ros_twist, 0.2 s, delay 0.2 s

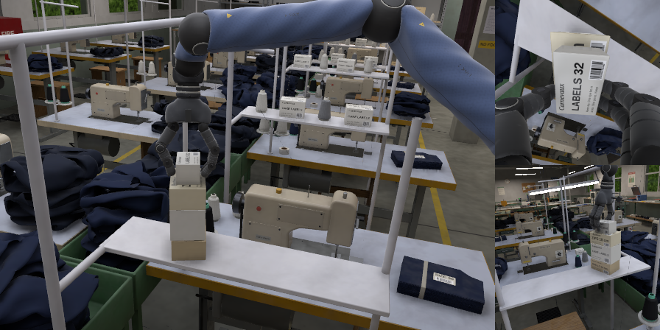R 640 -862 245, 7 16 -98, -93 37 0, 62, tips 0 -43 176, 15 42 178, -15 42 178. Camera 996 72 670, -45 -81 -38, -88 47 5

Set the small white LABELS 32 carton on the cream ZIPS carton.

twist: {linear: {x: -0.005, y: 0.005, z: 0.109}, angular: {x: 0.00, y: 0.00, z: 0.00}}
gripper: {position: 0.077}
thumb: {thumb_x: 0.000, thumb_y: -0.012, thumb_z: 0.000}
index: {index_x: 0.000, index_y: 0.011, index_z: 0.000}
middle: {middle_x: 0.000, middle_y: 0.011, middle_z: 0.000}
